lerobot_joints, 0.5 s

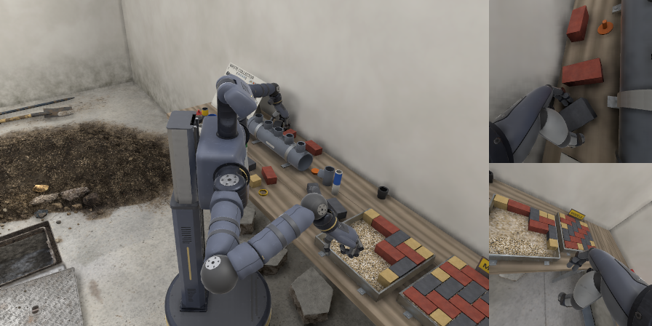R joints 94 96 -73 131 82 -76 37, 409 -379 1008, 0 0 -100, 100 -1 0, 54, tips 15 12 124, 24 81 126, 6 81 125, -10 40 66, -22 39 59. L joints 94 90 -115 43 125 -69 -71, 309 769 815, -28 8 -96, -92 27 29, 68, tips 15 -5 125, 24 -88 126, 7 -88 126, -10 -40 66, -22 -39 59. Torso joints 608. Base. Camera 105 -1173 1875, 1 83 -56, 100 1 2
{"right_j1.pos": 94.4, "right_j2.pos": 95.9, "right_j3.pos": -73.3, "right_j4.pos": 130.8, "right_j5.pos": 81.5, "right_j6.pos": -76.0, "right_j7.pos": 36.6, "right_grip.pos": 56, "right_thumb_x.pos": 15.0, "right_thumb_y.pos": 12.3, "right_thumb_z.pos": 124.1, "right_index_x.pos": 23.7, "right_index_y.pos": 81.2, "right_index_z.pos": 125.5, "right_middle_x.pos": 6.2, "right_middle_y.pos": 81.3, "right_middle_z.pos": 125.3, "right_ring_x.pos": -10.2, "right_ring_y.pos": 40.3, "right_ring_z.pos": 66.1, "right_little_x.pos": -21.5, "right_little_y.pos": 39.1, "right_little_z.pos": 59.4, "left_j1.pos": 94.0, "left_j2.pos": 90.2, "left_j3.pos": -114.5, "left_j4.pos": 43.1, "left_j5.pos": 124.8, "left_j6.pos": -68.7, "left_j7.pos": -71.2, "left_grip.pos": 71, "left_thumb_x.pos": 14.9, "left_thumb_y.pos": -4.7, "left_thumb_z.pos": 124.7, "left_index_x.pos": 24.2, "left_index_y.pos": -88.1, "left_index_z.pos": 125.7, "left_middle_x.pos": 6.6, "left_middle_y.pos": -88.3, "left_middle_z.pos": 125.5, "left_ring_x.pos": -9.8, "left_ring_y.pos": -39.7, "left_ring_z.pos": 65.7, "left_little_x.pos": -21.7, "left_little_y.pos": -39.5, "left_little_z.pos": 59.0, "t1.pos": 607.6, "forward.pos": 0.0, "left.pos": 0.0, "turn_left.pos": 0.0}

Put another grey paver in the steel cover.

{"right_j1.pos": 94.4, "right_j2.pos": 95.8, "right_j3.pos": -73.3, "right_j4.pos": 130.8, "right_j5.pos": 81.5, "right_j6.pos": -76.1, "right_j7.pos": 36.8, "right_grip.pos": 56, "right_thumb_x.pos": 15.2, "right_thumb_y.pos": 12.2, "right_thumb_z.pos": 124.1, "right_index_x.pos": 23.7, "right_index_y.pos": 81.1, "right_index_z.pos": 125.5, "right_middle_x.pos": 6.2, "right_middle_y.pos": 81.2, "right_middle_z.pos": 125.3, "right_ring_x.pos": -10.2, "right_ring_y.pos": 40.3, "right_ring_z.pos": 66.2, "right_little_x.pos": -21.4, "right_little_y.pos": 39.4, "right_little_z.pos": 58.7, "left_j1.pos": 91.9, "left_j2.pos": 89.2, "left_j3.pos": -116.0, "left_j4.pos": 42.0, "left_j5.pos": 128.2, "left_j6.pos": -67.1, "left_j7.pos": -72.8, "left_grip.pos": 72, "left_thumb_x.pos": 15.0, "left_thumb_y.pos": -5.4, "left_thumb_z.pos": 124.7, "left_index_x.pos": 24.2, "left_index_y.pos": -88.3, "left_index_z.pos": 125.7, "left_middle_x.pos": 6.6, "left_middle_y.pos": -88.5, "left_middle_z.pos": 125.5, "left_ring_x.pos": -9.9, "left_ring_y.pos": -39.8, "left_ring_z.pos": 65.3, "left_little_x.pos": -21.6, "left_little_y.pos": -39.5, "left_little_z.pos": 59.1, "t1.pos": 607.6, "forward.pos": 0.0, "left.pos": 0.0, "turn_left.pos": 0.0}
